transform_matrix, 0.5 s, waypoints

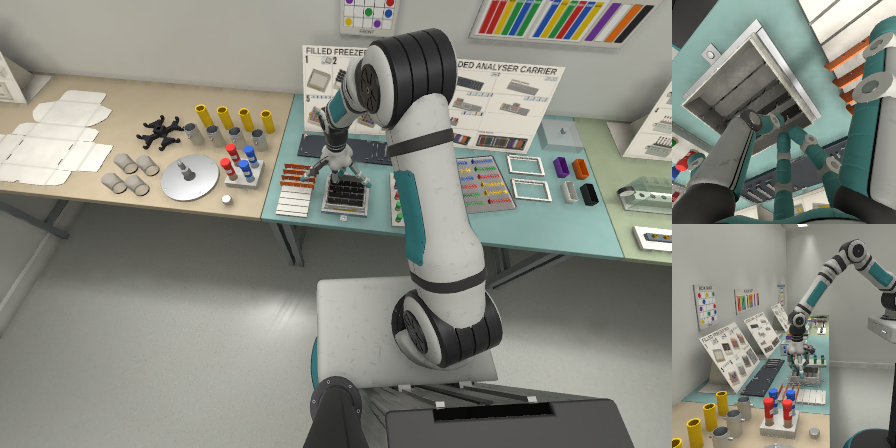R 588 151 74, 0 -3 -100, 98 -17 0, 12, tips 0 -14 147, 113 -36 129, 8 12 147, -8 11 146, -110 -36 132. Base. Camera 6 184 855, 45 -2 -89, -5 -100 0
matrix: 0.173 0.985 -0.003 0.588 0.984 -0.173 -0.029 0.151 -0.029 0.002 -1.000 0.074; gripper: 0.012; thumb: 0.000 -0.014 0.147; index: 0.113 -0.036 0.129; middle: 0.008 0.012 0.147; ring: -0.008 0.011 0.146; little: -0.110 -0.036 0.132
base: 0.000 0.000 0.000

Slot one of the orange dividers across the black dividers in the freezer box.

matrix: 0.165 0.986 0.004 0.592 0.986 -0.165 -0.006 0.279 -0.005 0.005 -1.000 0.072; index: 0.112 -0.036 0.130; ring: -0.009 0.011 0.147; little: -0.114 -0.037 0.128
